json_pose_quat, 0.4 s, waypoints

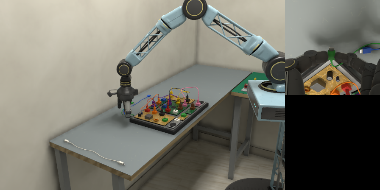R 826 24 46, 1 0 -100, 36 -93 0, 12, tips 0 -21 158, 30 118 163, 0 14 160, -30 126 156. Base. Camera 443 1474 739, 18 -92 -36, -98 -19 -3
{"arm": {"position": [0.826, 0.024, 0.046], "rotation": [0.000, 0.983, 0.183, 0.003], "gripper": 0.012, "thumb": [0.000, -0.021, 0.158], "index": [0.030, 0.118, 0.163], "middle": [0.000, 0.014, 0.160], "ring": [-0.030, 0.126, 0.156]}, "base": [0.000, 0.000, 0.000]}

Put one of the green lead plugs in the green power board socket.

{"arm": {"position": [0.825, 0.025, 0.044], "rotation": [0.001, 0.983, 0.186, 0.003], "gripper": 0.000, "thumb": [0.000, -0.019, 0.156], "middle": [0.000, 0.009, 0.158]}}
